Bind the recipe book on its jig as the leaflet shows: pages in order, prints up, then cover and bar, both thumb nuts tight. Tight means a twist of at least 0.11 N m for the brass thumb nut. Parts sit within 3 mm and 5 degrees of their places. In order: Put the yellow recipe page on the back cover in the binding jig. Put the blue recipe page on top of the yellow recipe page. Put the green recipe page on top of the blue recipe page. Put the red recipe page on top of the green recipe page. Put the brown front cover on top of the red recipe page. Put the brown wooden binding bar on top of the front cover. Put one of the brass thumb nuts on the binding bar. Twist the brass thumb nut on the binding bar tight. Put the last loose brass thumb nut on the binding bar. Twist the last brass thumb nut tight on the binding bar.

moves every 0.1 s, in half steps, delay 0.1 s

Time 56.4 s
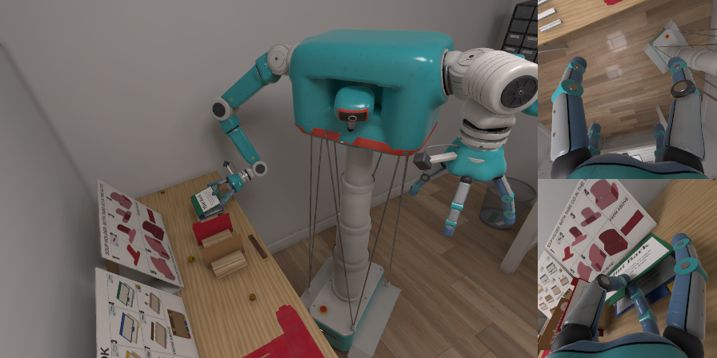C536 R421691491413520456519598508000t500496622i577500621m500504622r421500620e443616536 L572596348500600500419500559126t500573623i573500623m500427623r427500623e640563357

R500504500
R500502500
R501500502
hold
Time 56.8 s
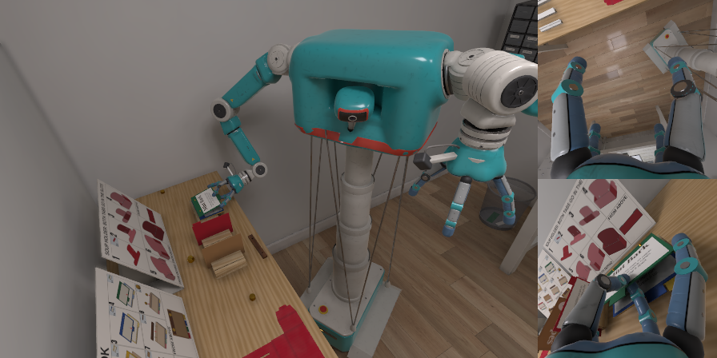C536 R421692491413520456519598508000t500496622i577500621m500504622r421500620e444617536 L572596348501600500419500559126t500573623i573500623m500427623r427500623e640563357

hold
hold
R500496500503500496500
R497496499505500493500
R497498499504500491500
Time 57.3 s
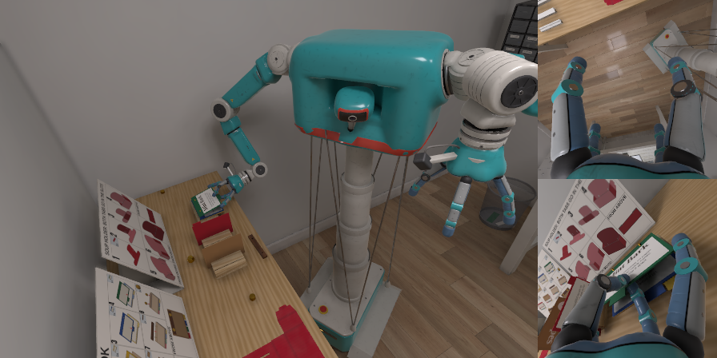C536 R421692491413523456521597509000t500496622i577500621m500504622r421500620e443616536 L572596348501600500419500559126t500573623i573500623m500427623r427500623e640563357

R499498498504500491500t500519486m500472476r503500501
R500496500503500494500t500507496i499500500m500489493r501500500
Rt500499500i500500501m500501500r499500500
R500498500t500498500i501500500m500502500r500500501
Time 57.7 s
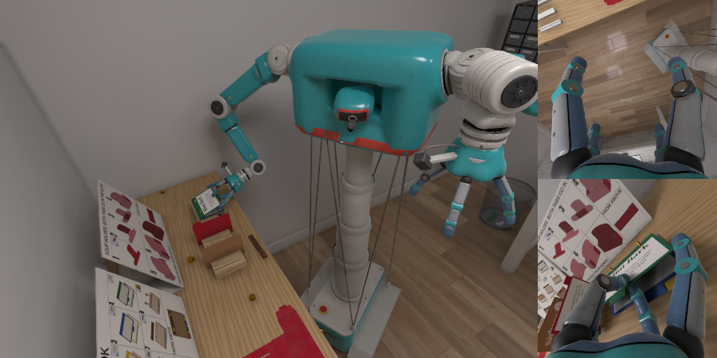C536 R421692491414529457526596512000t500495622i577500621m500505623r421500620e441614537 L572596348501600500419500559126t500573623i573500623m500427623r427500623e640563357

Rt500497500i499500500m500503500r501500500
Ri499500500
Rm500501499r500500499
Rr500500501
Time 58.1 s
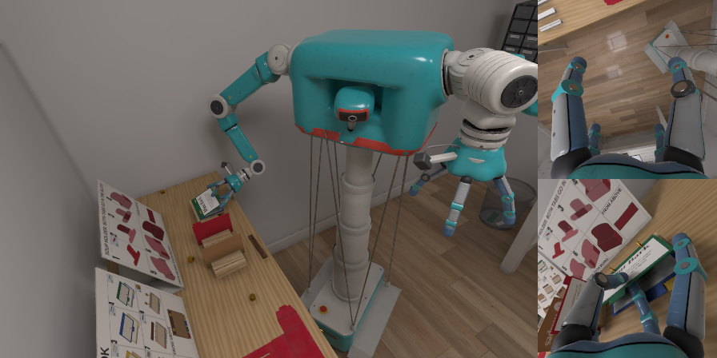C536 R420693490414529457526596512003t500492622i577500621m500508623r421500620e441614537 L572596348501600500419500559126t500573623i573500623m500427623r427500623e640563357

Rr501500501
R501498502r501500501
R504498503r501500500
R507500505
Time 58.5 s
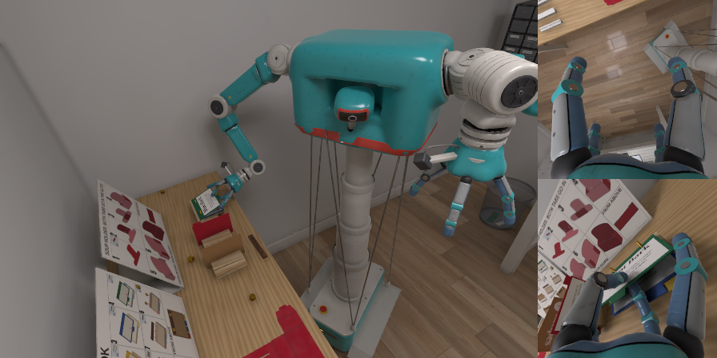C536 R421693491414528457526596512003t500492622i577500621m500508622r421500620e441614537 L572596348501600500419500559126t500573623i573500623m500427623r427500623e640563357

R510502506r501500500
R513504507
R515508508
R519508510
